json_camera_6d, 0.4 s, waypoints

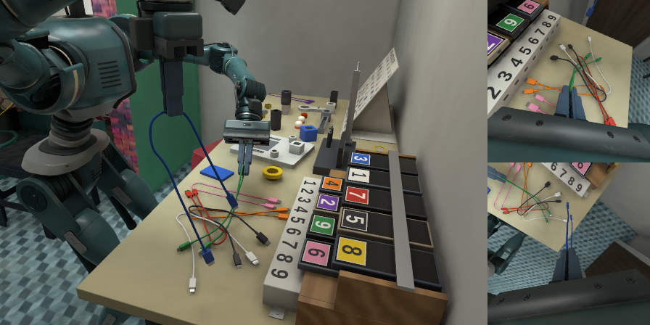R -97 -78 492, -3 90 43, 50 39 -77, 3. L 0 18 855, -9 95 -31, -99 -6 10, 3. Base. Camera 503, 1 -89 -45
{"right": {"position": [-0.097, -0.078, 0.492], "rotation": [0.867, -0.193, 0.459, 0.497, 0.390, -0.775], "gripper": 0.003}, "left": {"position": [0.000, 0.018, 0.855], "rotation": [-0.077, -0.317, -0.945, -0.993, -0.063, 0.102], "gripper": 0.003}, "base": [0.000, 0.000, 0.000]}

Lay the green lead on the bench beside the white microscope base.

{"right": {"position": [-0.154, -0.052, 0.516], "rotation": [0.930, 0.047, 0.364, 0.311, 0.426, -0.850], "gripper": 0.000}, "left": {"position": [0.000, 0.017, 0.855], "rotation": [-0.078, -0.316, -0.945, -0.993, -0.062, 0.102], "gripper": 0.000}, "base": [0.000, 0.000, 0.000]}
